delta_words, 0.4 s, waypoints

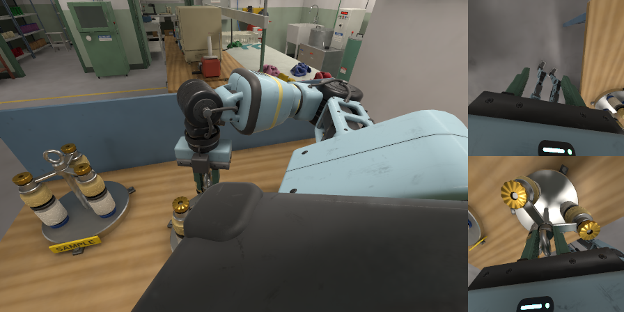R -63 362 353, 0 100 0, 99 0 -11, 27. L -388 265 -189, 0 100 0, 11 1 99, 64. Base. Head -66 38. Camera 581, 0 61 79, 100 0 0

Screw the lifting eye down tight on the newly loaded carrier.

R right 1 cw 4 open 29 L right 0
